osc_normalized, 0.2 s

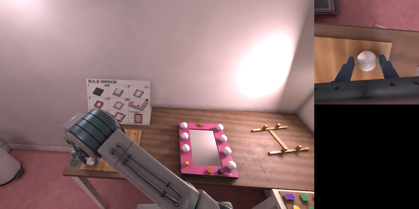R 403 492 35, 0 0 -100, -8 100 0, 54. Base. Camera 7 148 782, 75 -2 -67, -2 -100 0

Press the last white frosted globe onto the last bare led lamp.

[-0.002, 0.002, -0.013, 0.000, 0.000, 0.000, 0.02, 0.000, 0.000, 0.000]
